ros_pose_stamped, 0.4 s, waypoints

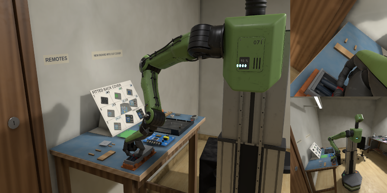R 117 -460 28, 0 -1 -100, 0 -100 1, 0, tips 18 35 106, 20 56 108, 7 44 67, -10 40 59. Base. Camera 973 80 534, -85 -47 -22, -48 88 -3
pose: {position: {x: 0.1166, y: -0.4601, z: 0.0281}, orientation: {x: 1.000, y: -0.001, z: -0.001, w: 0.003}}
gripper: {position: 0.0000}
thumb: {thumb_x: 0.0182, thumb_y: 0.0352, thumb_z: 0.1058}
index: {index_x: 0.0200, index_y: 0.0560, index_z: 0.1082}
middle: {middle_x: 0.0066, middle_y: 0.0438, middle_z: 0.0675}
ring: {ring_x: -0.0098, ring_y: 0.0404, ring_z: 0.0593}
base: {forward: 0.0000, left: 0.0000, turn_left: 0.000}

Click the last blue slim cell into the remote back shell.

pose: {position: {x: 0.1186, y: -0.4604, z: 0.0289}, orientation: {x: 1.000, y: -0.001, z: -0.001, w: 0.007}}
thumb: {thumb_x: 0.0183, thumb_y: 0.0418, thumb_z: 0.1025}
index: {index_x: 0.0206, index_y: 0.0476, index_z: 0.1036}
middle: {middle_x: 0.0066, middle_y: 0.0438, middle_z: 0.0630}
ring: {ring_x: -0.0098, ring_y: 0.0422, ring_z: 0.0560}
